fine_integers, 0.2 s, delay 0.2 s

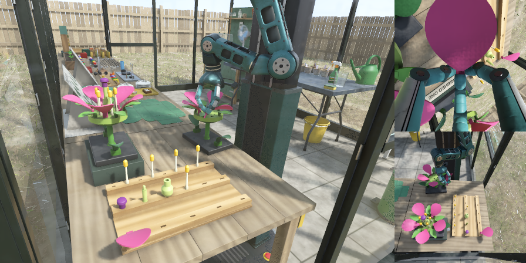R 173 -42 207, 42 32 -85, 76 38 52, 5, tips 0 -14 151, 12 7 151, -3 2 146. Base. Camera 697 649 509, -53 -74 -41, -83 56 4
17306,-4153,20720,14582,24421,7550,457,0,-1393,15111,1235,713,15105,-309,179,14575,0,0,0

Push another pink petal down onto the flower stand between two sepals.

10510,-7422,21185,15332,26779,4040,0,0,-302,14584,-65,-487,14205,191,-422,14174,-8,0,-2
